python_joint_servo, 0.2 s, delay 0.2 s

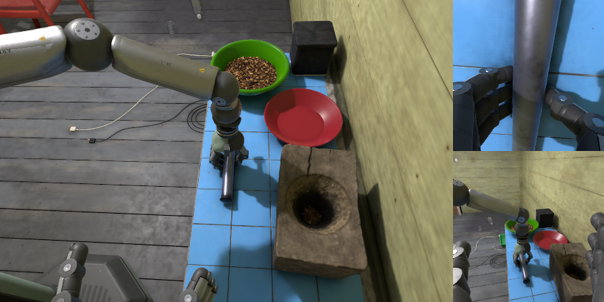R joints 42 18 -9 110 -74 2 148, 549 27 476, 20 98 -7, 98 -19 9, 126, tips 0 -75 145, 23 74 147, 0 74 147, -23 74 147. L joints 79 42 -108 50 -64 12 -79, 604 448 19, -1 -5 -100, 100 0 -1, 28, tips 0 23 146, 23 -22 147, 0 -22 147, -23 -22 147. Torso joints 671. Camera 660 -28 791, -7 55 -83, 100 6 -5
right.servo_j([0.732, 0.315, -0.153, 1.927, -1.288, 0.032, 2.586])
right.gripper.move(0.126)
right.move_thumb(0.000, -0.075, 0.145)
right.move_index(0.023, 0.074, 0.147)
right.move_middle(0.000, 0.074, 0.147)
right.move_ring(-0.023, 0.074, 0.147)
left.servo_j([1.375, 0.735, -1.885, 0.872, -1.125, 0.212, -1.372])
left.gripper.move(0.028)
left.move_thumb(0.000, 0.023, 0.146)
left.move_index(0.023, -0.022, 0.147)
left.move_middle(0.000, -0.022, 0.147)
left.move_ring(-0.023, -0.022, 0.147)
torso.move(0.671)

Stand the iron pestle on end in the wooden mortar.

right.servo_j([0.733, 0.315, -0.153, 1.926, -1.288, 0.032, 2.586])
left.servo_j([1.372, 0.734, -1.884, 0.866, -1.118, 0.219, -1.378])
left.gripper.move(0.010)
left.move_thumb(0.000, -0.003, 0.133)
left.move_index(0.023, -0.008, 0.142)
left.move_middle(0.000, -0.008, 0.142)
left.move_ring(-0.023, -0.007, 0.142)
